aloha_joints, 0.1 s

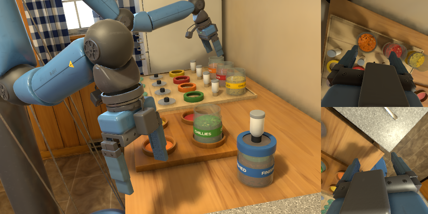R joints 37 -2 116 0 -106 0, 371 -430 125, 11 -8 -99, -60 -80 0, 94. L joints 16 32 69 0 -80 0, 680 382 142, 35 9 -93, 26 -97 1, 94. Torso joints 829. Base. Camera 416 -825 410, -1 92 -39, 99 -4 -10
[0.274, 0.561, 1.204, 0.008, -1.400, -0.008, 1.00, 0.637, -0.033, 2.028, 0.000, -1.853, 0.005, 1.00, 0.829, 0.000, 0.000, 0.000]

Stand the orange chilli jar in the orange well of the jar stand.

[0.311, 0.613, 1.097, 0.007, -1.356, -0.002, 1.00, 0.639, -0.033, 2.028, 0.000, -1.853, 0.004, 1.00, 0.829, 0.000, 0.000, 0.000]
